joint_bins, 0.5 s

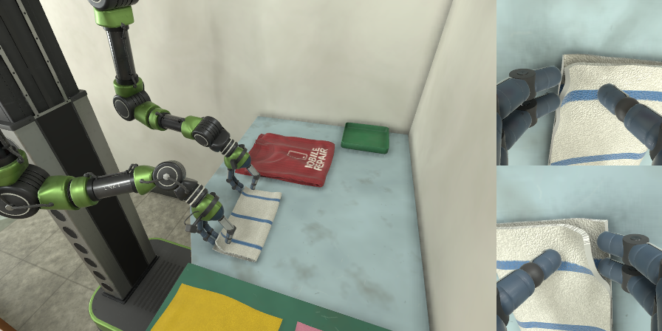R joints -32 -9 102 -33 -50 -137, 470 -51 40, 21 0 -98, -98 0 -21, 28, tips 0 -23 145, 12 22 147, -12 22 146. L joints -10 -18 109 -18 -42 -155, 455 182 37, 20 0 -98, 97 11 20, 28, tips 0 23 145, 12 -22 146, -12 -22 147. Torso joints 698. Base. Camera 768 -481 676, -33 73 -60, 93 37 -6

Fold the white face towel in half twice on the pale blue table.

129 129 142 142 106 116 57 128 128 128 128 128 128 128 128 128 127 128 142 132 102 126 58 128 128 128 128 128 128 128 128 128 128 128 128 128
